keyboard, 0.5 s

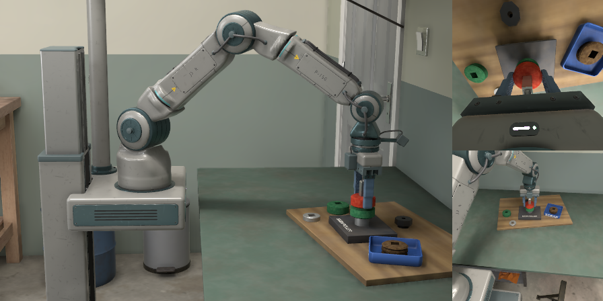R 328 452 1512, 1 100 0, 12 0 -99, 56. Base. Camera 549, 0 22 98, 100 0 0

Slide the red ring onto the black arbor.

> f2 z24
